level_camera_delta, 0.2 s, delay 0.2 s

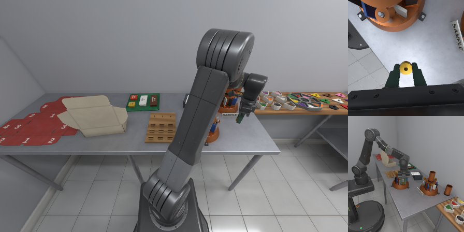R 369 498 519, 1 100 0, 41 0 91, 25. Base. Head -6 42. Camera 646, 0 67 74, 100 0 0

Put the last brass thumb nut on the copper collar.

R446475506500439501496
